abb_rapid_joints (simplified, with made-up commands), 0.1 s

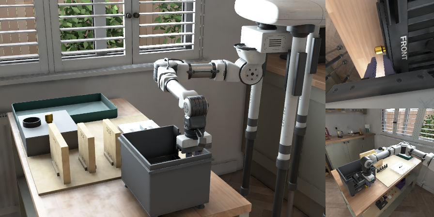R joints 5 92 -94 103 -89 85 -4, 589 362 63, 0 0 -100, 98 21 0, 20. Torso joints 619. Base. Camera 981 1533 711, -22 -92 -33, -97 23 1
MoveAbsJ [5.4,92.5,-93.8,103.1,-88.5,85.4,-4.4], v10, fine, tool0;
g_MoveTo 19.7;
Set_torso [618.7];
Set_base [0.0,0.0,0.0];

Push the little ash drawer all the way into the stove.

MoveAbsJ [5.6,92.6,-93.8,103.8,-88.7,85.4,-3.8], v30, fine, tool0;
g_MoveTo 20.8;
Set_base [-0.1,-0.1,0.0];
